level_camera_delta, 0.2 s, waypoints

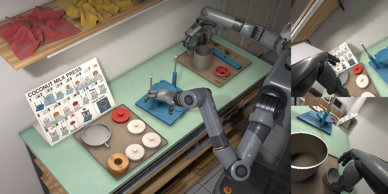R 292 1366 1859, 0 100 0, -90 0 -44, 64, tips 17 7 124, 27 88 125, 6 88 124, -13 40 66. L 66 1169 1135, -29 94 20, 78 35 -52, 96, tips 17 13 122, 29 -106 123, 6 -107 125, -18 -107 121. Base. Camera 2236, 0 70 71, 100 0 0

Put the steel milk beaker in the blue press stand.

R501507502501500501505t500497500i500502500m500502500r500501501 L501499500500500500500 B500500500
